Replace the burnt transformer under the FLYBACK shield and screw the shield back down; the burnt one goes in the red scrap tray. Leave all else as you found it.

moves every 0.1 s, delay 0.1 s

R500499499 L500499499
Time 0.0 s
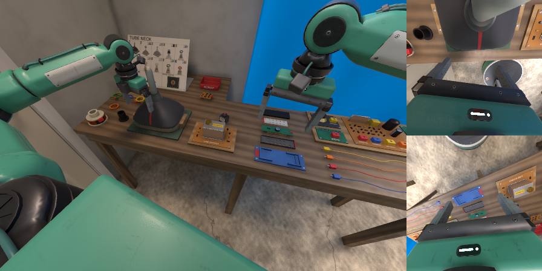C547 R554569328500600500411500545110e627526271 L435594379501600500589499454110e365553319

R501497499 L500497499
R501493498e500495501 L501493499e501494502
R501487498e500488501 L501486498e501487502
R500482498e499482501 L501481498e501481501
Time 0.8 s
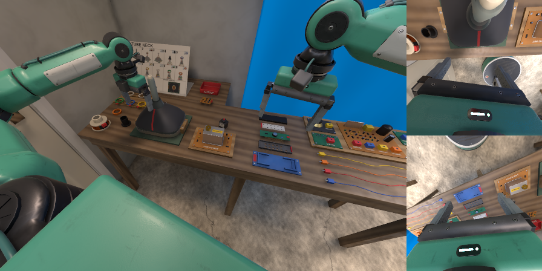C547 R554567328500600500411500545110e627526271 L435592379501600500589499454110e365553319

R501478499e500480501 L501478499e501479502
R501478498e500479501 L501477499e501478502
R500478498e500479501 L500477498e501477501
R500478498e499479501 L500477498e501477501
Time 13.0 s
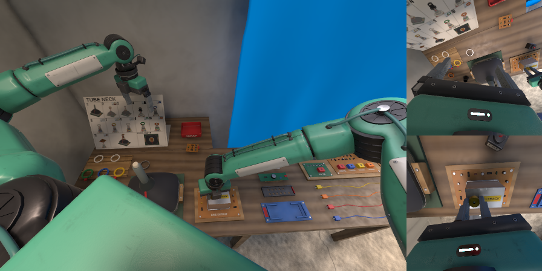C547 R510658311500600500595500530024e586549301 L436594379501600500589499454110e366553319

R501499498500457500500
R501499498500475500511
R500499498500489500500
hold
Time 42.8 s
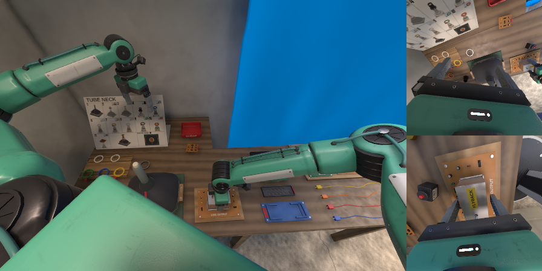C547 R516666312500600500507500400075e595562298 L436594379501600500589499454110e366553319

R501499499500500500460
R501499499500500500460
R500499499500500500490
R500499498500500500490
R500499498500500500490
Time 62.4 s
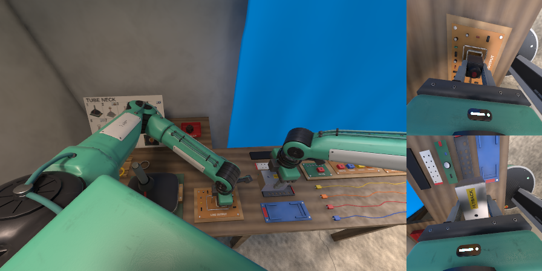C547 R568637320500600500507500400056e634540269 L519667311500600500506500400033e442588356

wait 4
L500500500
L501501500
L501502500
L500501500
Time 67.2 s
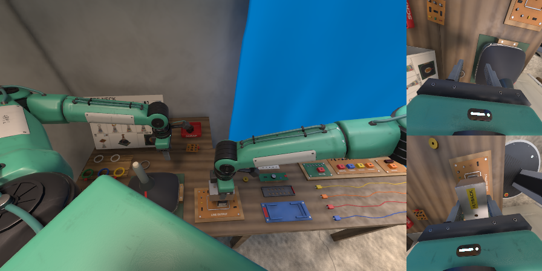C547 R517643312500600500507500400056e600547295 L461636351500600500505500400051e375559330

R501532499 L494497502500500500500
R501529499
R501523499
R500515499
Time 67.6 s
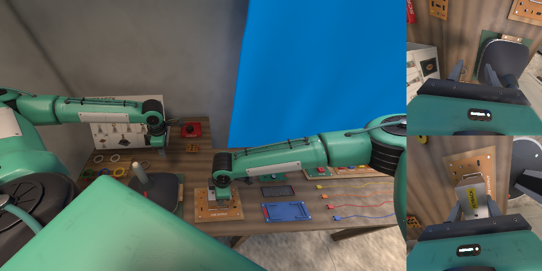C547 R516657312500600500507500400056e596555297 L458635352500600500505500400051e371558326

R500508499
hold
R501500499
hold
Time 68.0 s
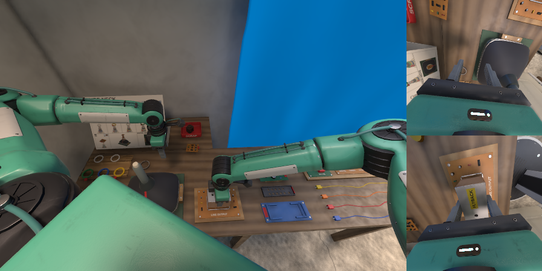C547 R516660312500600500507500400056e596559297 L458635352500600500505500400051e371558326

hold
R500499498
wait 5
R501499499 L501499498
hold
hold
L501498499
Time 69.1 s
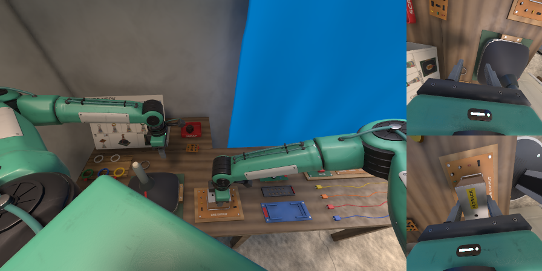C547 R516660312500600500507500400056e596559297 L458635352500600500505500400051e371558326

R501499499
R501500499
R501501498
R501501498
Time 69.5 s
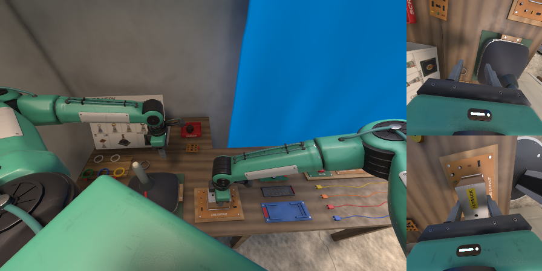C547 R516660312500600500507500400056e596559297 L458635352500600500505500400051e371558326

R501501499
R500502499
R500503499
R500504498
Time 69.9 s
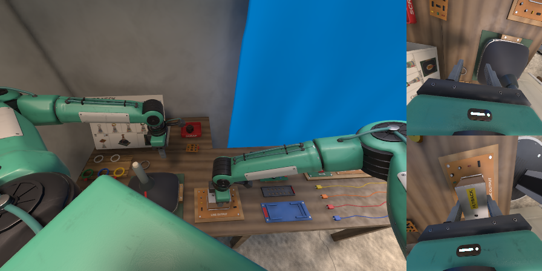C547 R516662312500600500507500400056e596560297 L458635352500600500505500400051e371558326

R501505498e497502501
R501505498
R500504499
R500504499
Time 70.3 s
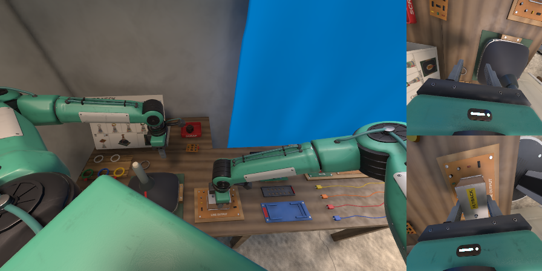C547 R517664312500600500507500400056e595561298 L458635352500600500505500400051e371558326

R500504499
R500504499
R500503499
hold
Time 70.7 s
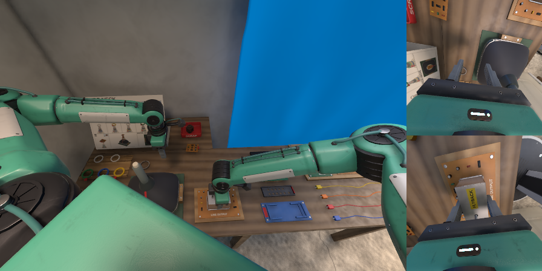C547 R516666312500600500507500400056e595562298 L458635352500600500505500400051e371558326

hold
R500499499
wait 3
R501499499500500500514
hold
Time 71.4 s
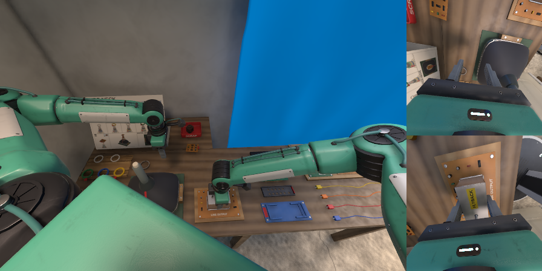C547 R516666312500600500507500400056e595562298 L458635352500600500505500400051e371558326

hold
hold
hold
R500491498
R501481499501499500500
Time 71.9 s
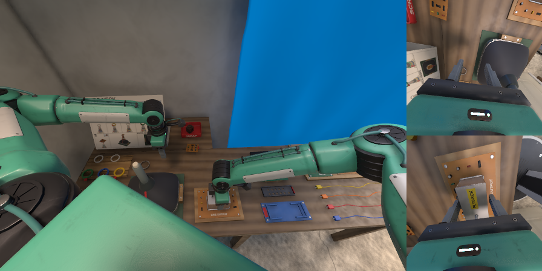C547 R517666312500600500507500400070e595562298 L458635352500600500505500400051e371558326

R507472504501494500497
R515469510500487500500
R529479520499475500493
R539494529499465500486e523488489
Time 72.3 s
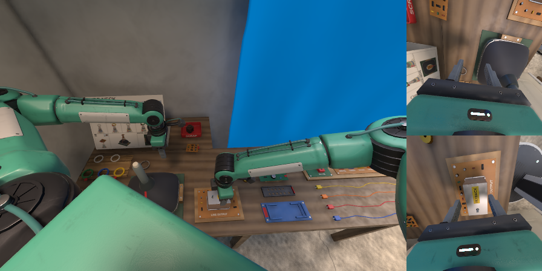C547 R520656314500600501516501401067e599555296 L458635352500600500505500400051e371558326

R546504534500460500500
R546507535501458500493
R545510534500458500500
R542514532500461500496e512510493
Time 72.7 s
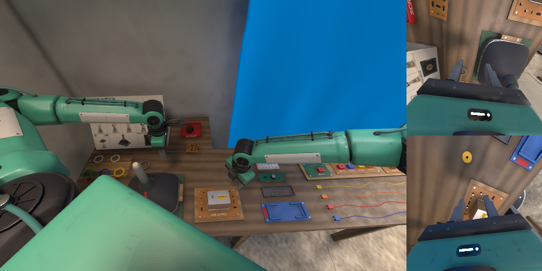C547 R537656328500600500565500424046e608553291 L458635352500600500505500400051e371558326

R534523525500469500500
R524529518501477500500
R513528509501486500500
R505522502
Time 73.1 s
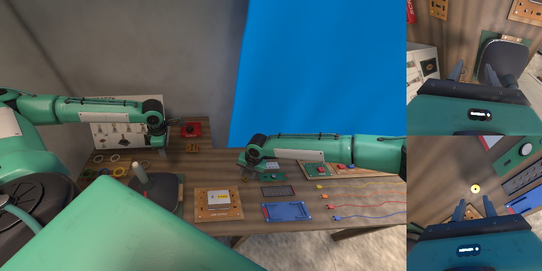C547 R551665340499600499592500462042e612559289 L458635352500600500505500400051e371558326

R501513499
R500506499
hold
hold
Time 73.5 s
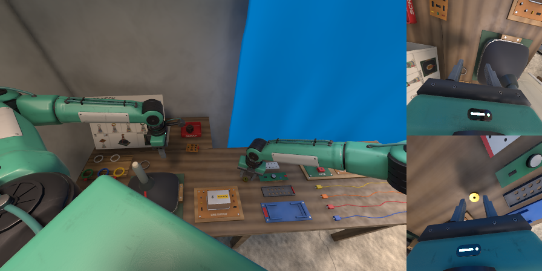C547 R553672341500600500594500466042e611565289 L458635352500600500505500400051e371558326

R500499499
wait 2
R500506499
R500512498
R500514498
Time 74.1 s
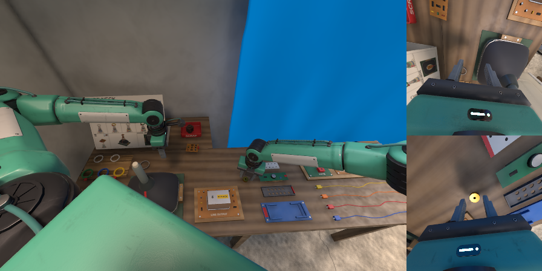C547 R553673341500600500594500466042e611566289 L458635352500600500505500400051e371558326

R501512499e493507503
R501508499e494504503
Re498503501
hold
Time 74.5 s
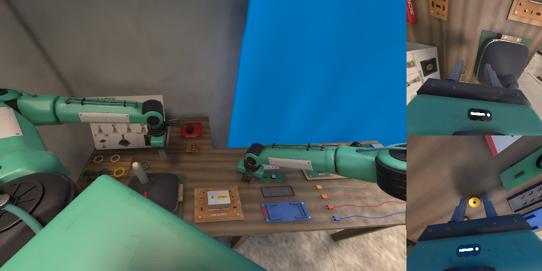C547 R553679341500600500594500466042e609569290 L458635352500600500505500400051e371558326

hold
R500499499
R500499499500500500460
R500499499500500500460
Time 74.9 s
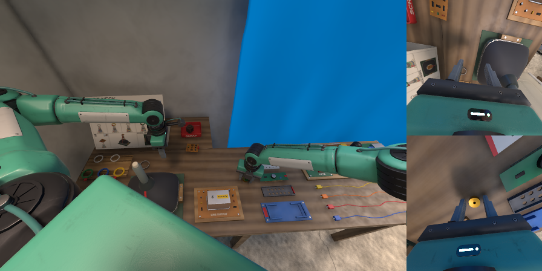C547 R553678341500600500594500466042e609569290 L458634352500600500505500400051e371558326

R500499499500500500462
hold
hold
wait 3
R500489499
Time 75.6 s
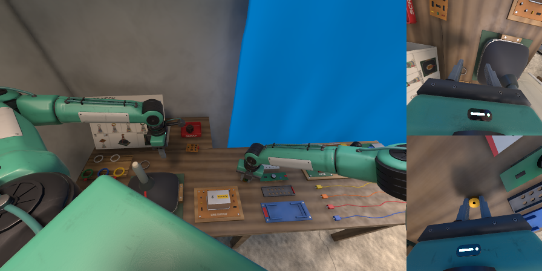C547 R552678341500600500594500466024e609569290 L458635352500600500505500400051e371558326

R500477498
R499464498501499500500
R496457495500496500500e507472498
R489454491500489500500e503468500
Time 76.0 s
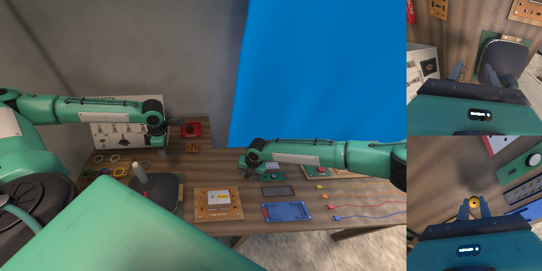C547 R552668341500600501595501467024e611563289 L458635352500600500505500400051e371558326

R480457485500481499500
R468467477500472500500
R460479471499464500500
R455487469499460500500e479493512
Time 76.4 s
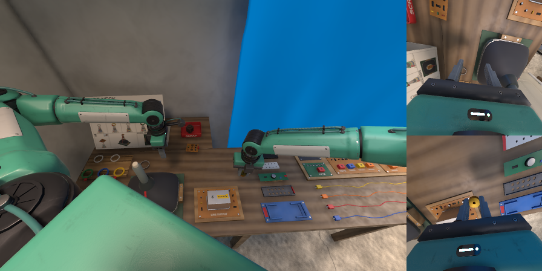C547 R542652333500600501600500500024e611551290 L458635352500600500505500400051e371558326

R454492468500459500500e474493514
R454495468500459500500e472497514
R455496468500459500500e470498514
R460498471500463500500
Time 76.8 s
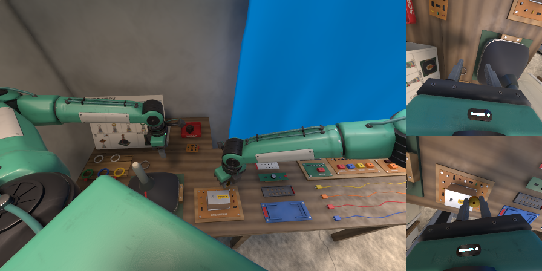C547 R522649320500600500582500557024e601548295 L458635352500600500505500400051e371558326

R466501475500469500500
R478508483500480500500
R490511492500491501500
R498510497500497501500 L501499499
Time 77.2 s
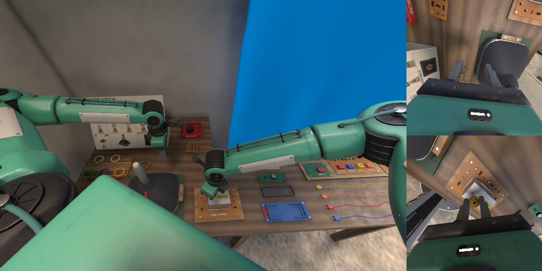C547 R510652312501600500554499584024e591550299 L458635352500600500505500400051e372558326

R501505499
R501502499
R500500499
hold
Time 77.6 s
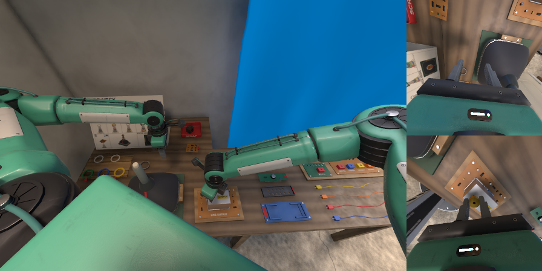C547 R510654311500600500553500585024e590552300 L458635352500600500505500400051e371558326

hold
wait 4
R501500499
R501500500
R501501500
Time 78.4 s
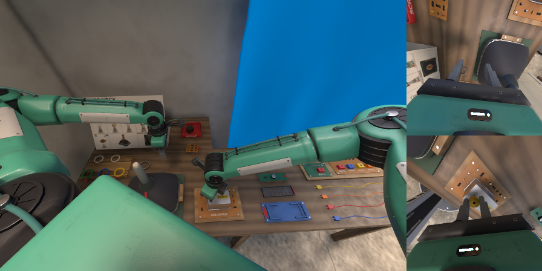C547 R510654312500600500553500585024e590552300 L458635352500600500505500400051e371558326

R500501499
R500502498
R500502498
R500503499
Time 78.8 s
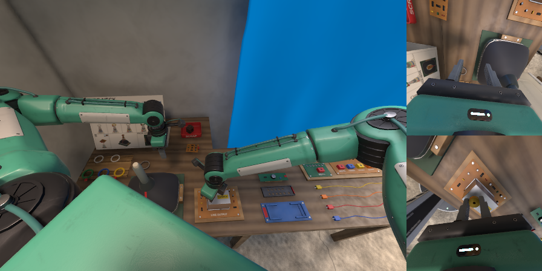C547 R510655312500600500553500585024e590553300 L458635352500600500505500400051e371558326

R500504499
R500504499
R500504499
R500504499
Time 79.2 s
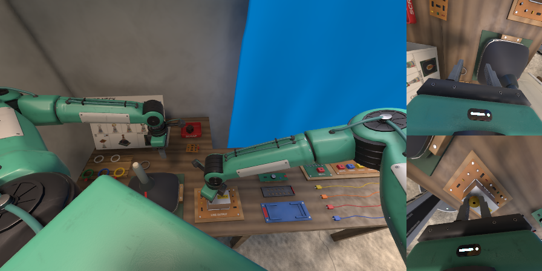C547 R510657312500600500553500585024e589554300 L458635352500600500505500400051e371558326

R500503499
R500501499
hold
hold
R500501499500515500500
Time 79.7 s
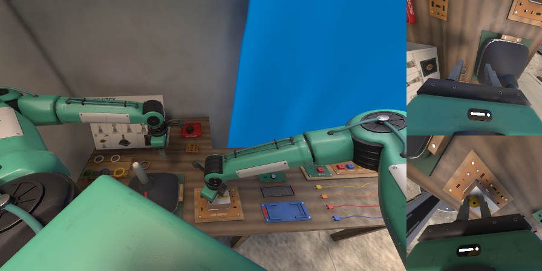C547 R510658312500600500553500585024e589555300 L458635352500600500505500400051e371558326

R500501499500531500500e500505500
R500501499500546500500
R500501499500555500500e503508499
R500501499500560500500
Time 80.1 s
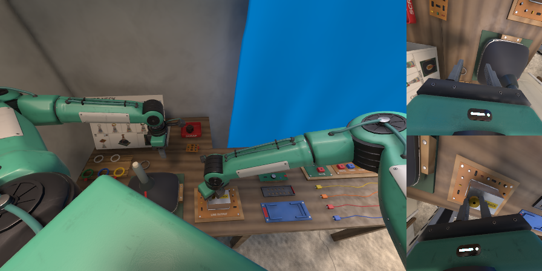C547 R510658312500600500587500549024e590556300 L458635352500600500505500400051e371558326

R500500499501562500500
R500500499501562500500e505510498
R500500499500562501500
R500500499500562501500
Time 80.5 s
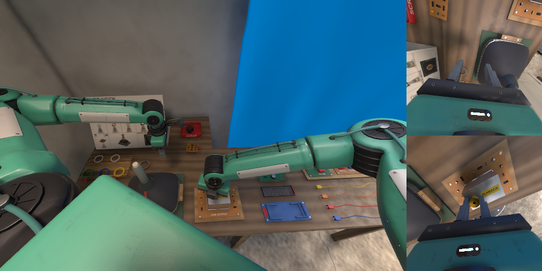C547 R510658312500600500593500463024e592560299 L458635352500600500505500400051e371558326

R500500499501562500500e503512498
R500500499501562500500
R500500499501561501500
R500500499501561501500e505515496
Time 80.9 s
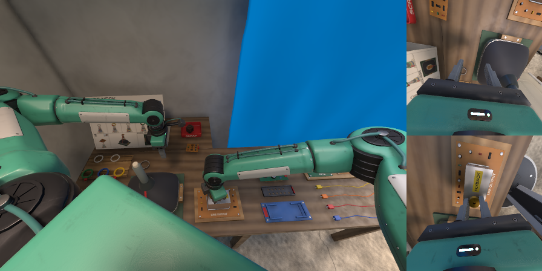C547 R510658312500600500528500404024e594565298 L458635352500600500505500400051e371558326

R500500499501561501500
R500500499501562501500e504514496
R500500499501562500500
R500500499501562500500
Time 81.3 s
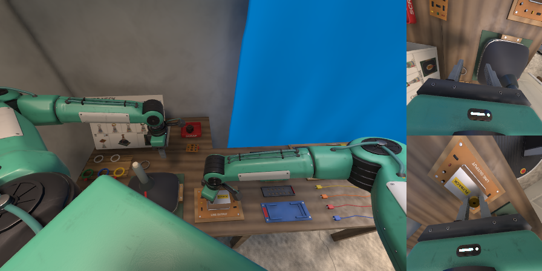C547 R510658312500600500443500418024e596571296 L458635352500600500505500400051e371558326

R500500499501561501500e504519494
R500500499501561501500
R501500499501561500500
R501500499500561500500e503519493
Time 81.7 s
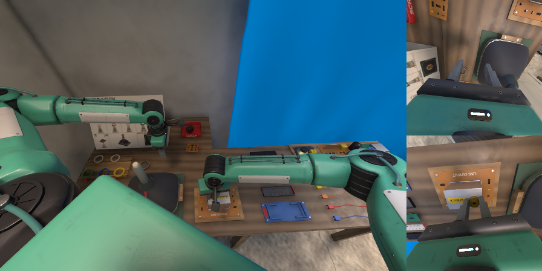C547 R510658312500600500400500494024e598578294 L458635352500600500505500400051e371558326

R501500499501561501500
R501500499501562500500e502520492
R501500499500559500500
R501500499500543501500
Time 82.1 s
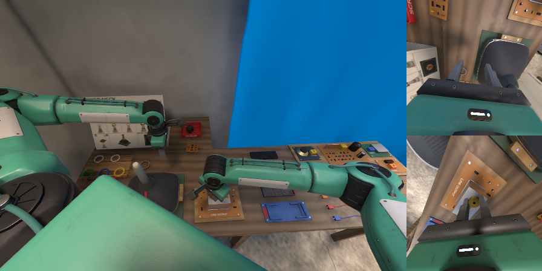C547 R510658312500600500433500574024e599587291 L458635352500600500505500400051e371558326

R501500499501524500511
R501500499500510500500
hold
hold
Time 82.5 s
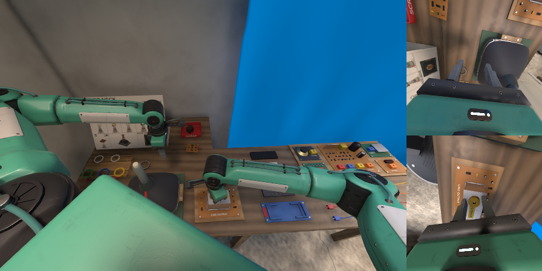C547 R510658312500600500460500592035e599592288 L458635352500600500505500400051e371558326

R500499498501496500500e499495503
R500499498500476500500e499488506
R500499499500453500500
R500498500500442500500
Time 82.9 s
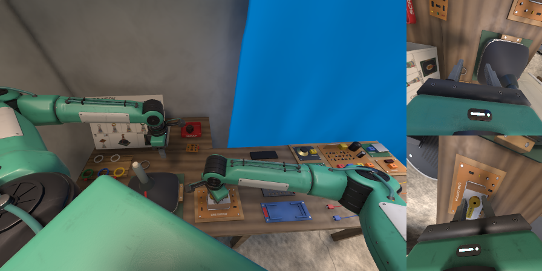C547 R510658312500600500439500580035e599589289 L458635352500600500505500400051e371558326

R500499499500440500500e497478509
R500499499500439500500
R500499499500440500500
R500499498500440500500e497482506
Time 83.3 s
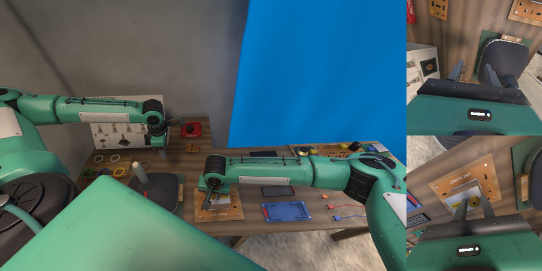C547 R510658312500600500400500504035e598581293 L458635352500600500505500400051e371558326

R501499498500440500500
R501499499500440499500
R500499499500440499500e494483506
R500499499500440500500
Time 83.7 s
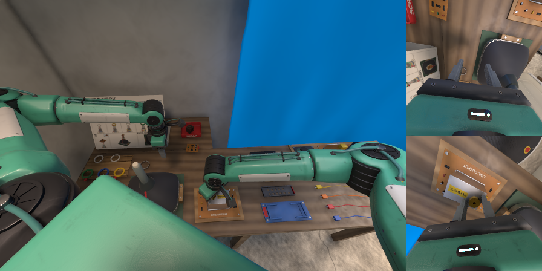C547 R510658312500600500434500425035e597574295 L458635352500600500505500400051e371558326

R500499499500440500500
R500499499500440500500e493484505
R500499499500439499500
R500499499500439499500
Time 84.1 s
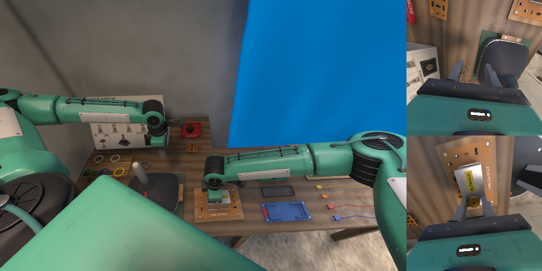C547 R510658312500600500515500401035e595567297 L458635352500600500505500400051e371558326

R500499498500440500500
R501499499500440500500e495488503
R501499499500440500500
R500499499500440500500
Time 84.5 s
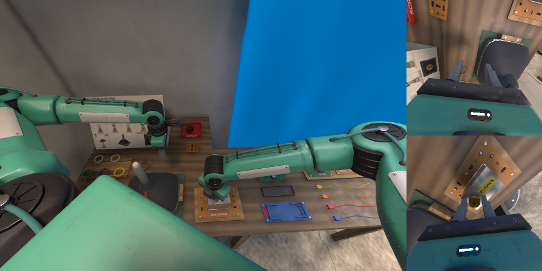C547 R510658312500600500586500449035e592561299 L458635352500600500505500400051e371558326

R500499499500439500500e495491502
R500499499500440500500
R501499499500440500500
R501500498500440500500e495491503
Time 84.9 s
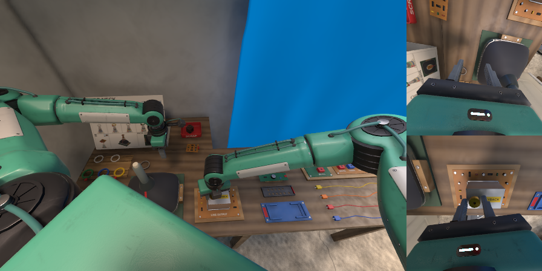C547 R510658312500600500594500535035e590558299 L458635352500600500505500400051e371558326

R500499499500444500465
R500498499500464500500
R500499499500486500500
hold
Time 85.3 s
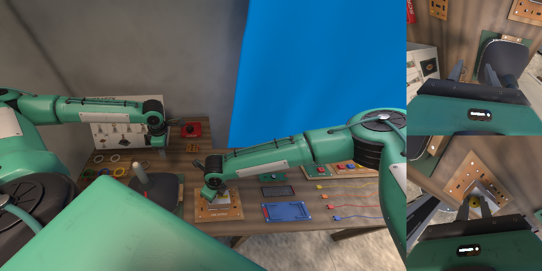C547 R510658312500600500554500584026e589554300 L458635352500600500505500400051e371558326

hold
hold
R501499499500515500500
R501499499500531500500
R501499498501545500500e503506499
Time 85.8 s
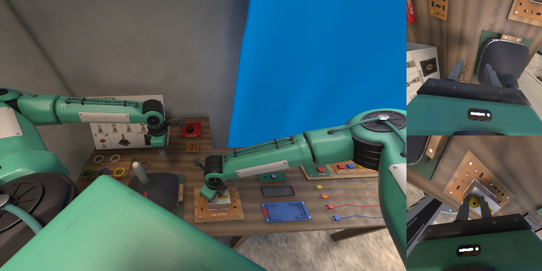C547 R510658312500600500565500576026e589555300 L458635352500600500505500400051e371558326

R501499498501555500500
R501499498500560500500e502508499
R500499498500561500500
R500499498500561500500
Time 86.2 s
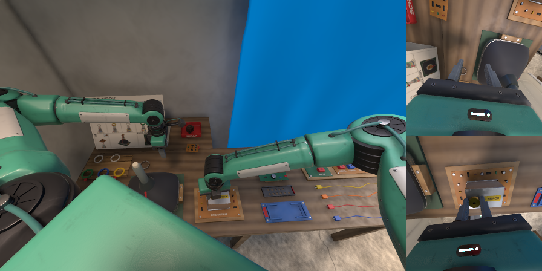C547 R510658312500600500600500506026e591558299 L458635352500600500505500400051e371558326

R500499498500562501500e504511498
R500499498500561501500
R500499498500561500500
R500499498500562500500
